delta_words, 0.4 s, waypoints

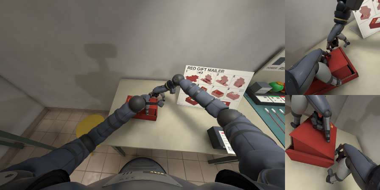R 104 576 432, -7 98 -19, -94 0 34, 34, tips 15 13 109, 15 81 110, 6 44 75, -10 40 66, -21 39 59. L 36 530 343, 16 99 2, -14 4 -99, 62, tips 16 3 125, 15 -105 124, 6 -43 74, -10 -40 66, -22 -39 60. Base. Head 0 50. Camera 1417, 0 77 64, 100 0 0

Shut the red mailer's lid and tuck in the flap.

R right 0 close 1t501500500i500499500m500500500r500500500l500500500 L left 1 down 10 near 6 tipnear 9 tipleft 2 open 7t499507499i500501500m500499500r500500500l500500500 B500500500 E500500
